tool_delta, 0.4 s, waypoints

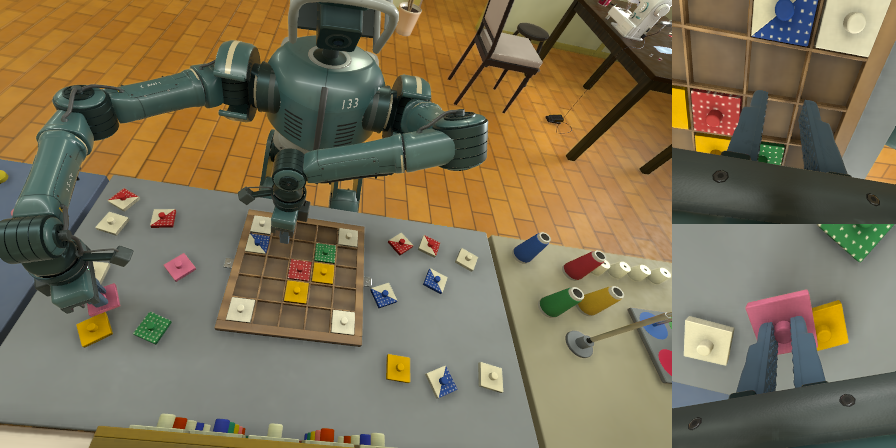R -357 639 231, -1 100 0, 48 0 -88, 13. L -17 634 409, 0 100 -1, 13 1 99, 28. Base. Camera 704, 13 81 57, 99 -16 0

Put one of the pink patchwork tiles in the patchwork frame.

R653563498500500524487 L355532499500500513500 B500500500
